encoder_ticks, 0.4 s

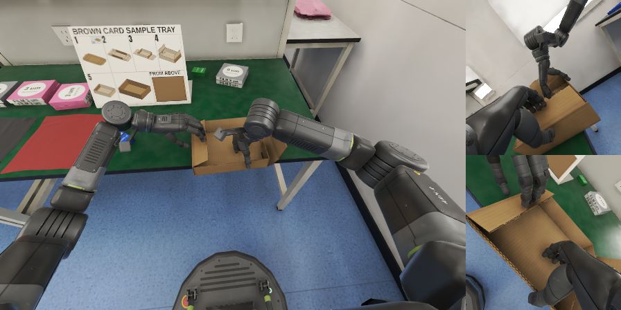R joints 71 32 -70 105 52 -87 52, 486 -83 30, -27 -7 -96, 93 25 -28, 81, tips 15 0 124, 21 93 125, 4 100 124, -12 91 121, -27 92 108. L joints 50 27 -30 81 99 -76 -63, 534 80 74, 3 -48 -88, -4 88 -48, 47, tips 15 -16 124, 21 -79 125, 4 -78 125, -12 -79 122, -28 -81 109. Torso joints 188. Base. Head -6 46. Camera 148 -7 530, 57 -7 -82, -10 -99 2
2859,2410,1251,3245,2643,1058,2635,81,15,0,124,21,93,125,4,100,124,-12,91,121,-27,92,108,2621,2358,1712,2972,3176,1187,1331,47,15,-16,124,21,-79,125,4,-78,125,-12,-79,122,-28,-81,109,188,0,0,2048,1982,2570

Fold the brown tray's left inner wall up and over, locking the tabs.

2854,2405,1246,3227,2660,1052,2627,80,15,1,125,21,94,126,4,98,126,-12,91,121,-27,92,108,2672,2355,1643,2987,3083,1173,1411,48,15,-16,124,21,-78,126,4,-78,126,-12,-79,122,-28,-81,109,187,0,0,2048,1981,2570
